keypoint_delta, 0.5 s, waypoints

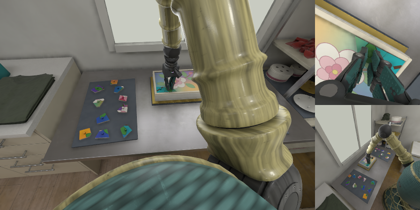R 72 549 616, 0 100 0, -96 0 -27, 12. Base. Head -32 50. Camera 1430, 0 77 64, 100 0 0

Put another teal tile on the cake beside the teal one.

R500503499510499504490499498 B500500500
